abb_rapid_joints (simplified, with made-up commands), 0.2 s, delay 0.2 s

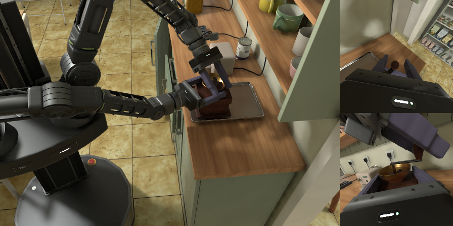R joints -69 104 13 42 150 33 4, 197 654 911, 2 100 -1, 100 -2 0, 103. L joints 85 -1 -2 118 66 54 55, 274 625 968, 75 13 -64, 17 -99 0, 55. Torso joints 535. Camera 852 70 1692, -58 34 -74, 51 86 0
T_ROB_R: MoveAbsJ [-69.1,103.6,13.5,42.0,150.0,33.3,4.2], v10, fine, tool0;
T_ROB_R: g_MoveTo 103.0;
T_ROB_L: MoveAbsJ [85.0,-0.5,-2.2,117.9,66.3,53.6,55.1], v10, fine, tool0;
T_ROB_L: g_MoveTo 55.1;
Set_torso [534.8];

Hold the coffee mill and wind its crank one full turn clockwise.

T_ROB_R: MoveAbsJ [-69.0,103.4,13.5,42.2,149.8,33.2,4.4], v10, fine, tool0;
T_ROB_R: g_MoveTo 79.4;
T_ROB_L: MoveAbsJ [85.0,-0.5,-2.2,117.9,66.4,53.5,55.1], v10, fine, tool0;
T_ROB_L: g_MoveTo 19.1;
